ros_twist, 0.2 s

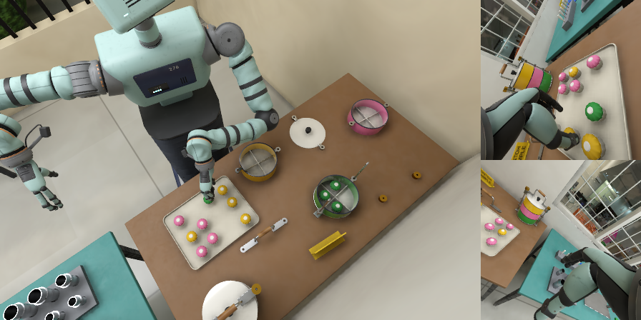R 367 -390 333, 0 0 -100, 100 0 0, 81, tips 13 -10 103, 18 89 104, 3 90 105. L 447 7 98, 10 20 -98, -91 41 -1, 30, tips 13 -10 104, 12 -69 105, 5 -36 62. Base. Camera 794 34 1020, -41 11 -90, 36 93 -6

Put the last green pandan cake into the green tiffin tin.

right_twist: {linear: {x: 0.000, y: 0.000, z: 0.000}, angular: {x: 0.00, y: 0.00, z: 0.00}}
right_gripper: {position: 0.081}
right_thumb: {thumb_x: 0.000, thumb_y: 0.000, thumb_z: 0.000}
right_index: {index_x: 0.000, index_y: 0.000, index_z: 0.000}
right_middle: {middle_x: 0.000, middle_y: 0.000, middle_z: 0.000}
left_twist: {linear: {x: -0.010, y: -0.114, z: -0.102}, angular: {x: 0.17, y: -0.03, z: -0.36}}
left_gripper: {position: 0.030}
left_thumb: {thumb_x: 0.000, thumb_y: 0.000, thumb_z: 0.000}
left_index: {index_x: 0.000, index_y: 0.000, index_z: 0.000}
left_middle: {middle_x: 0.000, middle_y: 0.000, middle_z: 0.000}
cmd_vel: {linear: {x: 0.000, y: 0.000}, angular: {z: 0.00}}
